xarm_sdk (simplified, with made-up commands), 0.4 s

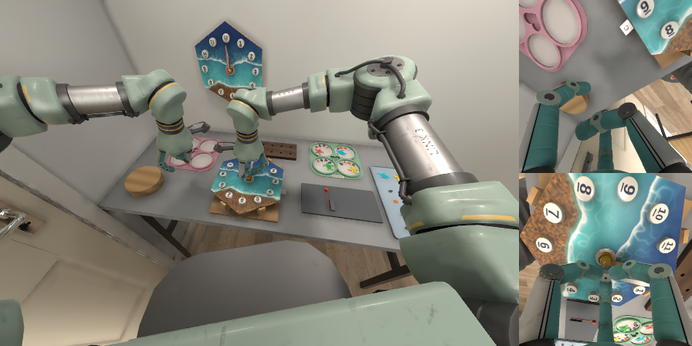R 503 -37 94, 0 0 -100, 83 -55 0, 10, tips 0 -12 132, 12 7 131, -12 7 132. L 520 177 151, 10 16 -98, -49 -85 -19, 46, tips 0 -29 102, 28 -16 147, -28 -16 147. Base. Camera 104 -11 554, 64 -10 -76, -15 -99 0
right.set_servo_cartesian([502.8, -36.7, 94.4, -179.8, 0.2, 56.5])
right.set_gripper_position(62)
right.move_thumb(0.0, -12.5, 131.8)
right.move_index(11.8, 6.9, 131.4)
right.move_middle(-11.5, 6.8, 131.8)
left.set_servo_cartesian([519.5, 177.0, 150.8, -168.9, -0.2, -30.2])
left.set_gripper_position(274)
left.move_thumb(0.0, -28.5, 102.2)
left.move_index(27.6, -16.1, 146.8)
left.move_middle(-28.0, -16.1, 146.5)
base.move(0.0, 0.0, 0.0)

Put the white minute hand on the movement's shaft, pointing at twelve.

right.set_servo_cartesian([503.0, -30.5, 90.1, -180.2, 0.0, 56.0])
right.set_gripper_position(0)
right.move_thumb(0.0, -10.0, 129.9)
right.move_index(7.5, 4.5, 128.8)
right.move_middle(-8.1, 4.1, 129.0)
left.set_servo_cartesian([519.5, 177.0, 150.8, -168.8, -0.2, -30.2])
left.move_thumb(0.0, -28.3, 101.8)
left.move_index(27.5, -16.5, 146.7)
left.move_middle(-27.9, -16.9, 146.8)
base.move(0.0, -0.1, 0.0)
